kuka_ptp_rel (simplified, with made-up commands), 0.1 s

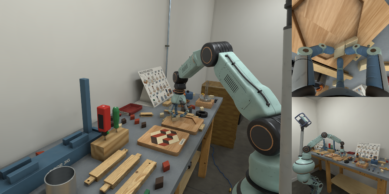R joints 33 39 76 7 58 -48, 478 -318 35, -1 3 -100, 98 20 0, 29, tips 0 -25 132, 19 10 132, -18 10 132. Torso joints 233. Base. Camera -35 677 487, 59 -76 -29, -79 -62 2

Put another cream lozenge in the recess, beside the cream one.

PTP_REL {A1 -0.09, A2 -0.23, A3 -0.29, A4 -0.06, A5 0.51, A6 0.18}
GRIP(42.4)
SET_thumb({thumb_x 0.0, thumb_y -1.9, thumb_z -0.1})
SET_index({index_x 3.4, index_y 2.2, index_z -0.1})
SET_middle({middle_x -4.6, middle_y 2.2, middle_z -0.1})
